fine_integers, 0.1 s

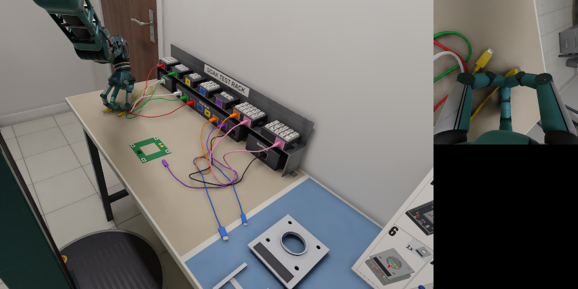R 272 324 8, -52 -10 -85, -58 77 27, 0, tips 0 -9 137, 6 3 136, -9 5 137. Base. Camera -30 -603 554, 56 57 -60, 76 -64 9
27238,32369,795,9032,-24251,-1235,33,0,-865,13737,579,334,13562,-872,503,13748,0,0,0

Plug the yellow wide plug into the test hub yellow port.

27237,32379,2086,9022,-24229,-1236,0,0,-65,13237,-121,-66,13062,128,-97,13048,7,0,-4
